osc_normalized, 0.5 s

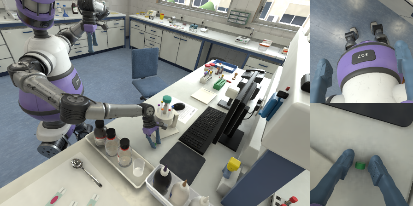R 667 -414 919, 31 -30 -90, -71 -71 -1, 25. L 307 -29 1295, 0 0 -100, 0 -100 0, 100. Camera 531 -937 1609, 15 78 -61, 99 -10 11

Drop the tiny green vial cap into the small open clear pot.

[-0.001, 0.001, -0.008, 0.000, 0.000, 0.000, 0.87, 0.000, 0.000, 0.000, 0.000, 0.000, 0.000, -1.00]
